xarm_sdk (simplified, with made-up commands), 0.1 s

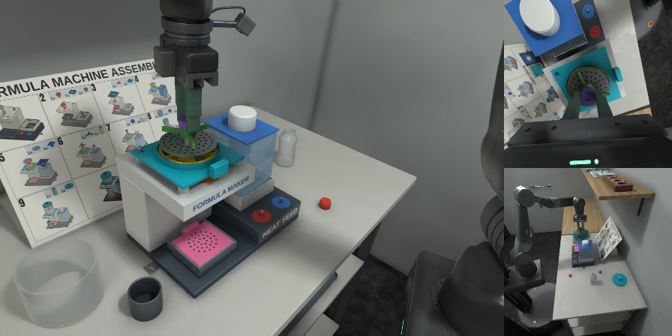R 591 110 272, 0 0 -100, -85 53 0, 28. Base. Camera 286 524 516, 34 -77 -54, -88 -46 9
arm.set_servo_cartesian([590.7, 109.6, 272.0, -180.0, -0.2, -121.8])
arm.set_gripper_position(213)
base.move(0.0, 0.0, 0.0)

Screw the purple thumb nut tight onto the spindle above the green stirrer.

arm.set_servo_cartesian([589.9, 110.0, 272.1, -179.9, -0.3, -131.3])
arm.set_gripper_position(148)
base.move(-0.1, 0.1, 0.0)
